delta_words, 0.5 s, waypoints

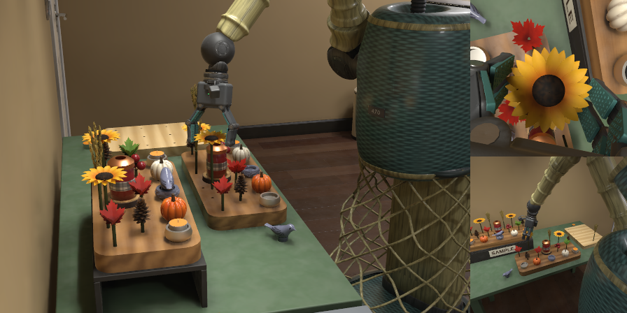R -62 542 1551, -8 96 -26, -96 0 29, 89. Camera 746, 0 35 94, 100 0 0

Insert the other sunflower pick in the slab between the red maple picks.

R down 21 away 4 close 10
